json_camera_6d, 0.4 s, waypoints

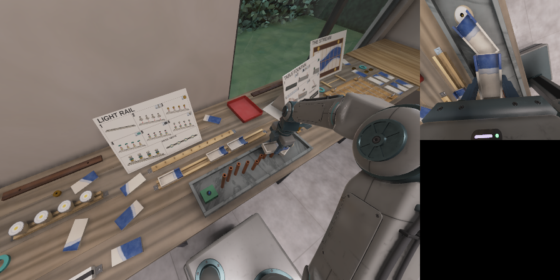R 301 32 708, 0 58 81, 20 80 -57, 49. Base. Head 60 54. Camera 717, 0 -58 -81
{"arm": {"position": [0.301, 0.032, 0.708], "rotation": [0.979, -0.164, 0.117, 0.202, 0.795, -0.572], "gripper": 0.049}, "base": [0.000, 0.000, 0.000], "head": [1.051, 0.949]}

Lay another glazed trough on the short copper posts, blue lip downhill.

{"arm": {"position": [0.299, 0.039, 0.716], "rotation": [0.979, -0.168, 0.119, 0.206, 0.795, -0.571], "gripper": 0.040}, "base": [0.000, 0.000, 0.000], "head": [1.051, 0.949]}
